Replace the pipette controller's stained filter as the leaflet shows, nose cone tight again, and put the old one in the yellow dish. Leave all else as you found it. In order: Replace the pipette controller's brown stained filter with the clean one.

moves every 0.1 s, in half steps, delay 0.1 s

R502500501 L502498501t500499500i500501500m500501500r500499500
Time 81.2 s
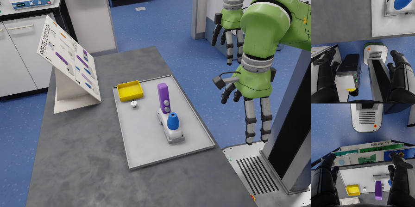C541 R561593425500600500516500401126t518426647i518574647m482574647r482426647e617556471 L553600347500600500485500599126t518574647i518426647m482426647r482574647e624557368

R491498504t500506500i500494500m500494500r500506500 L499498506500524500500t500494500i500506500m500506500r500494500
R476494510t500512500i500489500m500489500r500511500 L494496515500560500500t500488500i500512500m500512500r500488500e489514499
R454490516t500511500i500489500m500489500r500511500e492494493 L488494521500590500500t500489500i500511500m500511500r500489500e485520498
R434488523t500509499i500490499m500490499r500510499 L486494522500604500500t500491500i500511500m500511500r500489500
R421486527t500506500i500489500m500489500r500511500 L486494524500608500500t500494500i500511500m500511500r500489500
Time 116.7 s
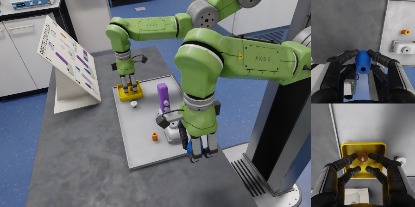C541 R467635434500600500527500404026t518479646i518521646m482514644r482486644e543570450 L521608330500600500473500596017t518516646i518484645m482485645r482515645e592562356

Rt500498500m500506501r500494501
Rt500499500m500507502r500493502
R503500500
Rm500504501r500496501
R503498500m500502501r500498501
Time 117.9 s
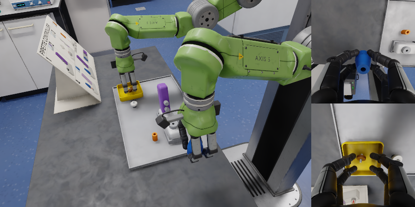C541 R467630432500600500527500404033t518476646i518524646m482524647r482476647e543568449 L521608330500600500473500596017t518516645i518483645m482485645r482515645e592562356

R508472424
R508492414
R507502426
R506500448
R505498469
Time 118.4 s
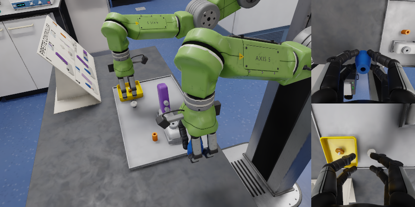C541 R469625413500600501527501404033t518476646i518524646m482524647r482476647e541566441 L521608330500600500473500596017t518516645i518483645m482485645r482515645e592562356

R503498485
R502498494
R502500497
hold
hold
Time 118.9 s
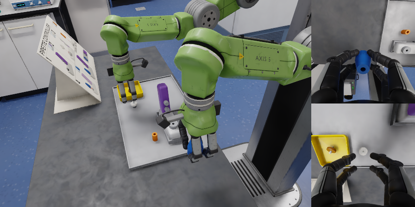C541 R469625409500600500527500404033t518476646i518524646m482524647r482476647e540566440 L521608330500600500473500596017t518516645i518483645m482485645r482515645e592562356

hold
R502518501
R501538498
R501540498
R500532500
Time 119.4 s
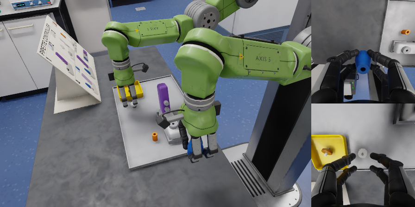C541 R469631409500600500527500404033t518476646i518524646m482524647r482476647e540567439 L521608330500600500473500596017t518516645i518483645m482485645r482515645e592562356

R502522501
R503510502t500502500i500498500m500497500r500503500
R502502501t500507501i500492501m500491500r500509500
R502502501t500511501i500489501m500489500r500511500
Rt500502500i500496499m500495499r500505499
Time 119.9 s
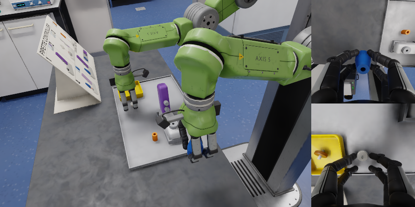C541 R469635409500600500527500404025t518479647i518520647m482519647r482481647e540569439 L521608330500600500473500596017t518516645i518483645m482485645r482515645e592562356

Rt500504497i500494496m500495497r500505497
hold
Rt500509497i500490497m500493498r500507498
R502494501t500509498
R504478501
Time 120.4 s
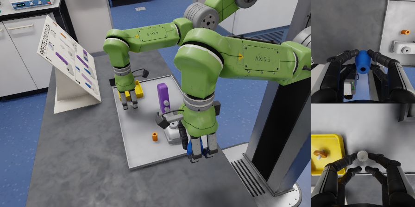C541 R469636409500600500527500404023t518480646i518519646m482510644r482490644e540569439 L521608330500600500473500596017t518516645i518483645m482485645r482515645e592562356

R504460498
R511440485
R521432468
R535448442t500507498m500501500r500499500
R546470420m500499500r500501500
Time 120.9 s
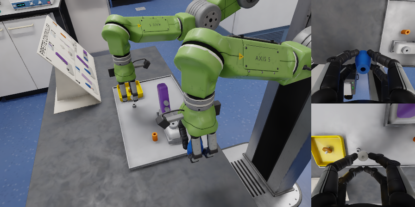C541 R472622404499600500527500404022t518481647i518519646m482508644r482492644e541566438 L521608330500600500473500596017t518516645i518483645m482485645r482515645e592562356

R551482411i500491498m500501501r500499501
R552484412t500505498i500493498m500503501r500497501e510488460
R554488413t500505499e510486460
R554486413i500492498
R559488422
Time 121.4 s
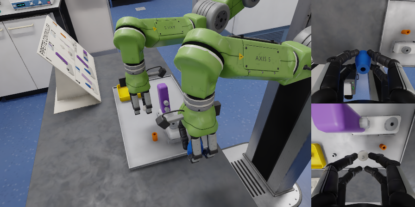C541 R486618380500600501527501404023t518481647i518520647m482510645r482490645e545563429 L521608330500600500473500596017t518516645i518483645m482485645r482515645e592562356

R564490436
R560496462
R550498489
R535500503
R519500504
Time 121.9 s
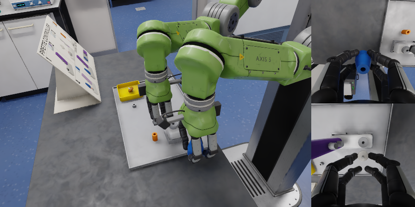C541 R500617368499600500527500404023t518481647i518520647m482511645r482489645e552564424 L521608330500600500473500596017t518516645i518483645m482485645r482515645e592562356

R509500504t500506498i500491498m500499500r500501500
R506500502
hold
hold
hold
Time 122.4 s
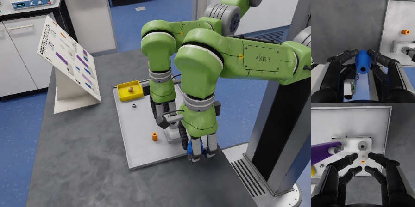C541 R502617368500600500527500404023t518481647i518520647m482510645r482490645e554565425 L521608330500600500473500596017t518516645i518483645m482485645r482515645e592562356

hold
hold
R502498504
R501498506
Lt500493498i501513495m501509497r501491497
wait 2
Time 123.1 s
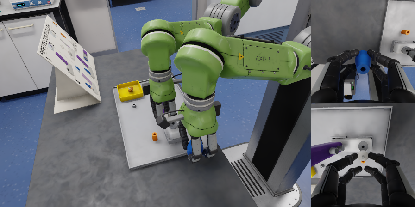C541 R502617369500600500527500404023t518481647i518520647m482510645r482490645e554565425 L521608330500600500473500596017t519516646i518483645m482485645r482515645e592562356

R514510505 Li501512495m501508497r501490496
R526522509
R521528508
R509526504
R500520503
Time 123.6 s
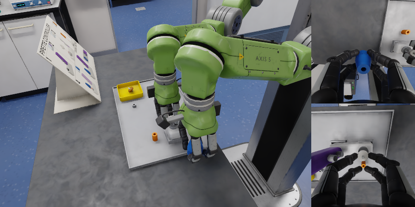C541 R506622370500600500527500404023t518481647i518520647m482510645r482490645e557569427 L521608330500600500473500596017t519516646i518484645m482485645r482515646e592562356

R499512502
Rt500505498i500492497m500501500r500499500
R503502502t500504499i500494498
Rt500501500i500498500m500501500r500499500 Li501512495m501508497r501490496
Rt500499500i500501500 Li501512495m501508497r501490496
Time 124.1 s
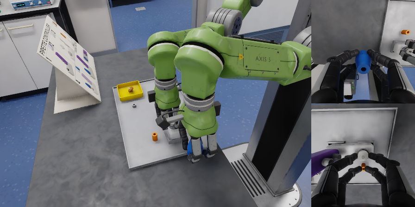C541 R505625370500600500527500404023t518481647i518520647m482511645r482489645e557570427 L521608330500600500473500596017t519516646i518484645m482485645r482515646e592562356

R500496503t500499500i500501500m500501500r500499500 Li501512495m501508497r501490496
Rt500498500i500502500m500502500r500498500 Li501512495m501508497r501490496
Rt500498500i500502500m500503500r500497500 Lt499492497i501512495m501508497r501490496
Rt500495500i500505500m500508501r500492501 Li501512496m501508498r501490496
Rt500497499i500503499m500510501r500490501 Li501512496m501508498r501490496
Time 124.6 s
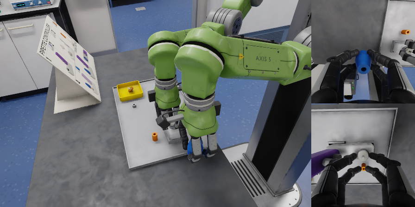C541 R505624370500600500527500404028t518478647i518522648m482513645r482487645e557570427 L521608330500600500473500596017t519516646i518484645m482485645r482515646e592562356

R502496501m500509501r500491501 Li501512495m501508497r501490496
R502482501i500500499m500506501r500494501 Li501512495m501509497r501490496
R497468500t500503500i500496500m500501501r500500501 Li501512495m501509497r501490496
R474466496t500503500i500495499m500496500r500504500 Li501512495m501509497r501490496
R447474488t500502500i500498500m500499500r500501500 Li501512495m501509497r501490496
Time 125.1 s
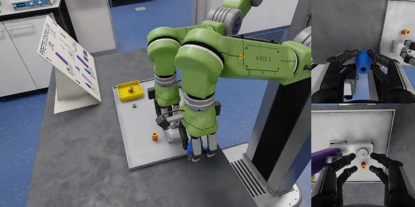C541 R505621370500600500527500404032t518476647i518524647m482523646r482477646e556568427 L521608330500600500473500596017t519516646i518483645m482485646r482515646e592562356

R435498484t500503499i500496499m500497499r500503499 Li501512495m501509497r501490496
R436520483t500501500i500500501m500501500r500499500 Li501512495m501509497r501490496
R458530489 Li501512495m502509497r501490496
R482530497 Li501512496m502509497r502490496
R498522503 Li501512496m502509497r502490496
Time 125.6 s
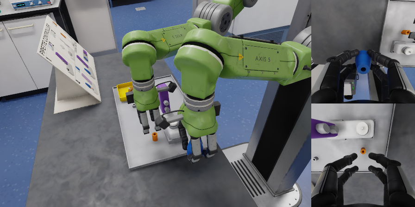C541 R490622366501600501527501404026t518479646i518521647m482521646r482479646e545562420 L521608330500600500473500596017t519516646i518484645m482485646r482515646e592562356

R502512504i500500499 Li502512496m502509497r502490496
R503506502 Li502512495m502509497r502490496
R502504501 Li502512495m502509497r502490496
Li502512495m502509497r502490496
Li502512495m502509497r502490496
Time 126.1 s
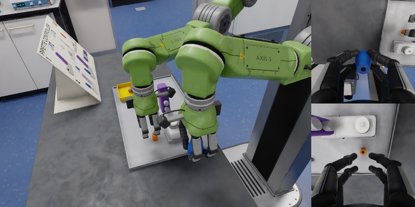C541 R490626366500600500527500404026t518479646i518521646m482521646r482479646e545564420 L521608330500600500473500596017t519516646i518483645m482485646r482515645e592562356

Li502512496m502509497r502490497
Li502512496m502509497r502490497
R503500502 Li502512496m502509497r502490496
R502518501 Li502512495m502509497r502490496
R500538503 Li502512495m502509497r502490496
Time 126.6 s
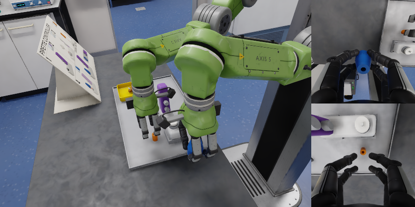C541 R490627366500600500527500404027t518479646i518521646m482521646r482479646e545564420 L521608330500600500473500596017t519516646i518483645m482485646r482515646e592562356

R500542503 Li502512495m502509497r502490496
R502532501 Li502512496m502509497r502490496
R502520501 Li502512496m502509497r502490496
R500510503t500502500i500498500m500498500r500502500 Li502512496m502509497r502490496
R502504504t500505500i500496500m500496500r500504500 Li502512495m502509497r502490496
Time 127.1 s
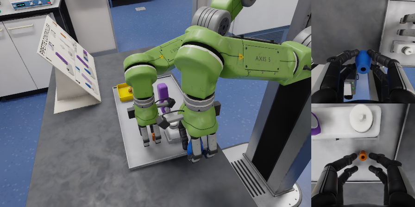C541 R490635365500600500527500404026t518479646i518521646m482521646r482479646e545566419 L521608330500600500473500596017t519516646i518483645m482485646r482515646e592562356

Li502512495m502509497r502490496
R502500501t500505500i500496500m500496500r500504500 Li502512495m502509497r502490496
Rt500504500i500496500m500496500r500504500 Li502512496m502509497r502490496
Ri500496500m500496500r500504500 Li502512496m502509497r502490496
Rt500501500i500499500m500499500r500501500 Li502512496m502509497r502490496
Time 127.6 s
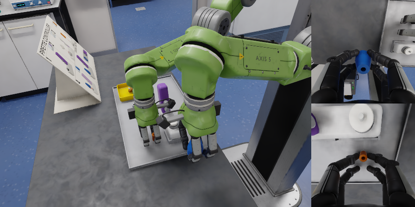C541 R490636366500600500527500404015t518485647i518517647m482515646r482485646e545566419 L521608330500600500473500596017t519516646i518483645m482485646r482515646e592562356

R500494503t500505498i500494498m500495498r500505498 Li502512495m502509497r502490496
R500480503t500506498i500492497m500494498r500506498 Li502512495m502509497r502490496
R502460501t500507498i500491497m500494498r500506498 Li502512495m502509497r502490496
R503438502i500491497 Li502512496m502509497r502490496
R506422505 Li502512496m502509497r502490496
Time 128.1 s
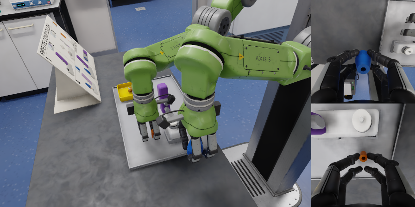C541 R490630365500600500527500404014t518486647i518516646m482509644r482491644e545566420 L521608330500600500473500596017t519516646i518483645m482485646r482515646e592562356

R520420507 Li502512496m502509497r502490496
R536432512 Li502512495m502509497r502490496
R544458515 Li502512495m502509497r502490496
R542484513 Li502512495m502509497r502490496
R532498511 Li502512496m502509497r502490497
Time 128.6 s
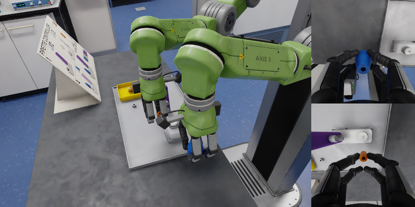C541 R497614368499600499527500404014t518486647i518516646m482508644r482492644e550563422 L521608330500600500473500596017t519516646i518483645m482485646r482515646e592562356

R517500507 Li502512496m502509497r502490496
R509502504 Li502512496m502509497r502490496
Li502512496m502509497r502490496
R503498502 Li502512495m502509497r502490496
Li502512495m502509497r502490496
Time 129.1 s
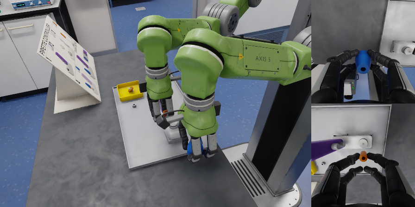C541 R500614369500600500527500404014t518486647i518516646m482508644r482492644e553565424 L521608330500600500473500596017t519516646i518483646m482485646r482515646e592562356

Li502512495m502509497r502490496
Li502512496m502509497r502490496
R505500504 Li502512496m502509497r502490496
R515502506 Li502512496m502509497r502490496
R527506510 Li502512495m502509497r502490496
R527514510 Li502512495m502509497r502490496
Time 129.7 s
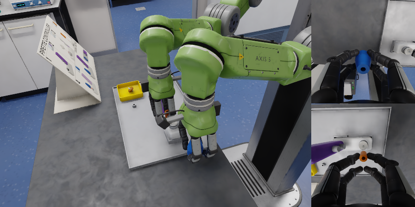C541 R502615369500600500527500404014t518486647i518516646m482508644r482492644e554565425 L521608330500600500473500596017t519516646i518483646m482485646r482515646e592562356

R521520508 Li502512496m502509497r502490497
R512520504 Li502512496m502509497r502490497
R503514502 Li502512496m502509497r502490496
R502510501 Li502512496m502509497r502490496
R502506501 Li502512496m502509497r502490496
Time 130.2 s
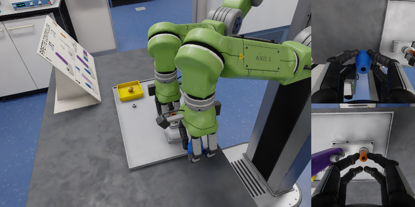C541 R506620370500600500527500404014t518486647i518516646m482508644r482492644e557569427 L521608330500600500473500596017t519516646i518483646m482485646r482515646e592562356

Li502512495m502509497r502490496
Rt500505498i500493498 Li502512495m502509497r502490496
Rt500502499i500498499 Li502512495m502509497r502490496
Rt500499500i500501500m500501500r500499500 Li502512496m502509497r502490496
Rt500499500i500501500m500502500r500498500 Li502512496m502509497r502490496
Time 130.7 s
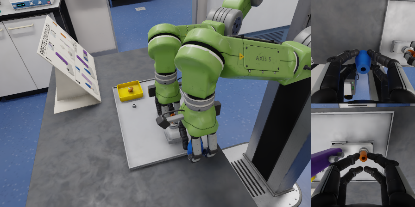C541 R506620370500600500527500404015t518486647i518517647m482508644r482492644e557569427 L521608330500600500473500596017t519516646i518483645m482485646r482515646e592562356

Rt500498500i500502500m500503500r500497500 Li502512496m502509497r502490496
Rt500497500i500502500m500503500r500497500 Li502512495m502509496r502490496
Rt500494500i500505500m500507501r500493501 Li502512495m502509496r502491496
Ri500504500m500508502r500492502 Li502512495m502509497r502491496
R502492501i500502500m500508502r500492502 Li502512496m502509497r502490496
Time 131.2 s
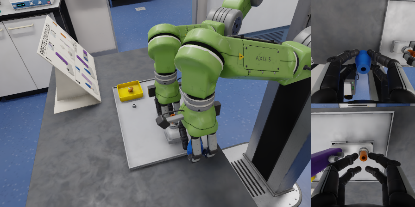C541 R506620370500600500527500404024t518481647i518521647m482514644r482486644e557569427 L521608330500600500473500596017t519516646i518484645m482485645r482515646e592562356

R502474501 Li502512496m502508497r502490496
R500452503m500503501r500496501 Li502512496m502509497r502490497
R502428504m500502501 Li502512496m502509497r502490497
R500414510 L501498508i502512495m502509497r502490496
R498414530 L499498524i502512495m502509497r502490496
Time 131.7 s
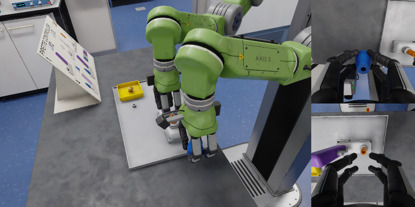C541 R506608371500600500527500404027t518479647i518522647m482521647r482479646e556565427 L521608330500600500473500596017t519516646i518483646m482485645r482515646e592562356

R491426556 L496500546i502512495m502509497r502490496
R487456585e498478516 L492500571i502512496m502509497r502490497e503504517
R484482603 L492500589i502512496m502509497r502490496e501504518
R481496610 L491500597i502512495m502509497r502490496
R481498610 L488500601502498501500t499492497i502512495m502509497r502490496
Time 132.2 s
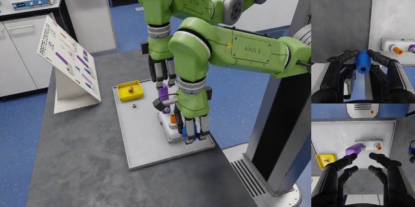C541 R502595390499600499527499404027t518479647i518522647m482521647r482479646e558559435 L519609346500600499473501596017t519516646i518483646m482485645r482515646e593562360

R481500607 L490502599t499491497i502513495m502510497r502489496
R482498603 L490502592t499490496i502515494m502512496r502487495
R484498593 L492502571t499488495i502517493m502515494r502485494
R488500578 L495500551t499489495i502517493m502514494r502485494
R493500554 L498498530t499491496i502515494m502512495r502488495
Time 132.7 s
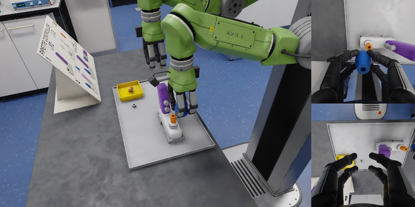C541 R497595416500600499527499404027t518479647i518522647m482521647r482479646e562558447 L516609370500600500472500596016t519516646i518484645m482485645r482515646e592560365

R498500533 L500498517500498500500t499493497i502512496m502508497r502491496
R499498514 L501500508i502512496m502508497r502491496
Li502511496m502508497r502490496
Li502512496m502509497r502490497
Li502512495m503509497r502491497
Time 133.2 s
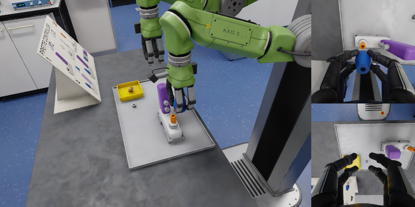C541 R496595422500600500527500404027t518479647i518522647m482521647r482479646e563558450 L515609373500600500471501596017t518516646i518483646m482485646r482515645e591560366

Li502512496m503509497r502490497
L502498501i502512495m503509497r502490496
Li502512495m503509496r503490496
Li502512495m503509496r503490496
R503500500 Li502512496m503509497r503490497
Li502511496m503509497r503490496
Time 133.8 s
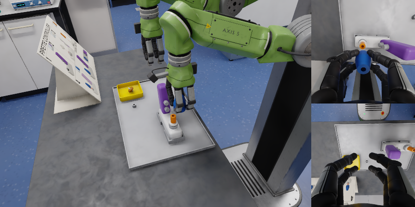C541 R496595422500600500527500404027t518479647i518522647m482521647r482479646e563558450 L515609373500600500471500596016t518516646i518484645m482485645r482515646e591560366

L503500500i502511496m503509497r503490496
R503498500 Li502512496m503509497r503490496
Li502512495m503509497r503490496
L501498498i502512495m503509497r503491496
L489502495500496500500i502512495m503509497r503491496e486508499
L474508488500490500500i502512496m503509497r503491497
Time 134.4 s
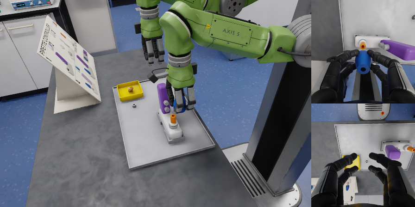C541 R496595422500600500527500404027t518479647i518522647m482521647r482479646e563558450 L515609373500600500470500596016t518516646i518484645m482485645r482515645e591560366

L473522490500480500500i502512496m503509497r503490497
L481536491500472500500t499492497i502512496m503509497r503490497
L494548495500468500500t499490496i502514494m503511496r502488495
R503498500 L500550500500466503500t499489496i502516493m502514495r502486494
L504540501500472503500t499488495i502518492m502515494r502485493e506504499
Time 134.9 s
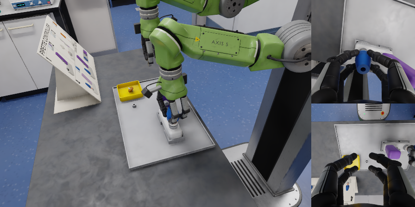C541 R496595422500600500527500404027t518479647i518522647m482521647r482479646e563558450 L509619371501600500450501586016t518516645i518484645m482485645r482515645e586562366

L504528501499480502500i502517493m502515494r502485494
L503518500499486502500i502517493m502514494r502485494
L502512501t499492497i502513495m503510496r502489496
L502504501500496500500t499493497i502511496m503508497r503491497
L503502500i502511496m503509497r503491497
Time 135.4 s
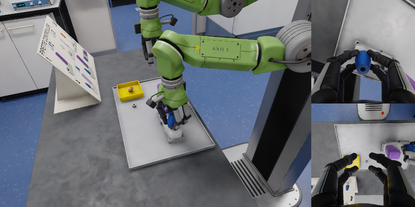C541 R496595422500600500527500404027t518479647i518522647m482521647r482479646e563558450 L510625371500600500438500578016t518516645i518484645m482485645r482515645e587563366

L503502500t499492497i502514495m503511496r503490496
Li502513496m503510497r503491497
Lt499491497i502515495m502512496r502489496
Lt499489496i502517493m502514495r502487495
Li502518492m502515494r502485494
L503502500500522500500i502518492m502515494r502485494
L502502501500552500500i502517493m502515494r502485494
L502502501500580500500i502517493m502514494r502485494
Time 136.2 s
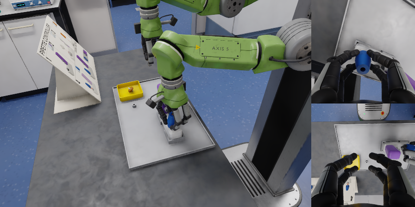C541 R496595422500600500527500404027t518479647i518522647m482521647r482479646e563558450 L510625371500600500442500581015t518515645i518484645m482485645r482515645e586562366

Re498502499 L503502500502598501500i502517493m502515494r502485494e500504500
L503502500502606501500i502517493m502515494r502486494
L502502501500608500500i502517493m502515494r502485494
L502502501500610500500i502517493m502514494r502485494
L502502501500610500500i502517493m502514494r502485494
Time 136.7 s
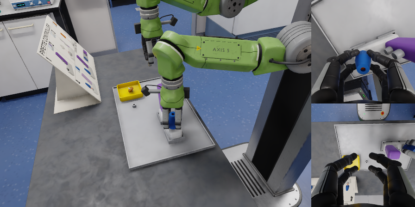C541 R496595422500600500527500404027t518479647i518522647m482521647r482479646e563558450 L510625371500600500524500597015t518515645i518484645m482485645r482515645e587563366

L502502501500608500500i502517493m502515495r502486495
L502502501500608500500i502517493m502514495r502486495e497520500
L502502501500608500500i502517493m502514495r502485495
L503502502500610500500i502517493m502514494r502485494
L502502501500610500500i502517493m502514494r502485494
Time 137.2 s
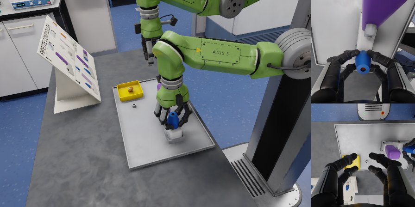C541 R496595422500600500527500404027t518479647i518522647m482521647r482479646e563558450 L510625371500600500595500532015t518515645i518484645m482485645r482515645e587568366

L502502501501608498500t499489495i502517493m502515494r502485494
L503502502501608498500i502517493m502514494r502485494
L503502502500610500500i502517493m502514494r502485494
L503502502500608500500i502517493m502514494r502485494
L503502502500608500500i502517493m502514494r502485494
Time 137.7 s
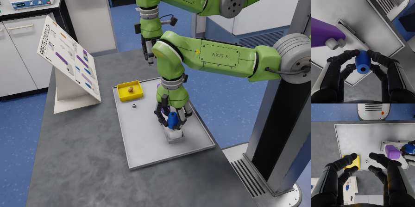C541 R496595422500600500527500404027t518479647i518522647m482521647r482479646e563558450 L510625371500600500578500437015t518515645i518484645m482485645r482515645e586571366

L503502502501608498500i502517493m502514495r502485494
L503502502501608498500i502517493m502514495r502485494
L504502501500608500500i502517493m502514495r502485494
L504502501500610500500i502517493m502514494r502485494
L504502501500608500500i502517493m502514494r502485494
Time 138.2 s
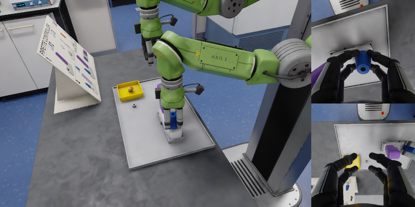C541 R496595422500600500527500404027t518479647i518522647m482521647r482479646e563558450 L510625371500600500489500401015t518515645i518484645m482485645r482515645e586574366

L503502500500608500500i502517493m502514494r502485494
L503502500500608500500i502517493m502514495r502485494
L503502500500608500500i502517493m502514495r502485494
L503502500500608500500i502517493m502514495r502485494
L503502500498608499500i502517493m502514494r502485494
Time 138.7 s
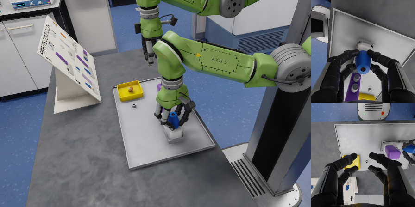C541 R496595422500600500527500404027t518479647i518522647m482521647r482479646e563558450 L510625371500600500411500455015t518515645i518484645m482485645r482515645e585578366

L503502500498608499500i502517493m502514494r502485494
L503502500500608500500t499489496i502517493m502514494r502485494
L503502500500608500500i502517493m502514494r502485494
L503502500500608500500t499490496i502515494m502513495r502487495
L503502500500588500500t500496498i501507497m501506498r501494498
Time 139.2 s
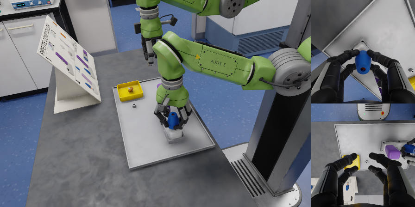C541 R496595422500600500527500404027t518479647i518522647m482521647r482479646e563558450 L510625371500600500414500551015t519515645i518484645m482485645r482515645e585581366

L503502500500558500500t500501500i500500501m500499500r500500501
L502502501500540500500i500499500r500501500
L502504501500536500500t500501500i500499500m500498500r500501500
L502502501500528500500t500502500i500499500m500498500r500502500
L503502500498514499500t499504500i500497500m500496500r500504500
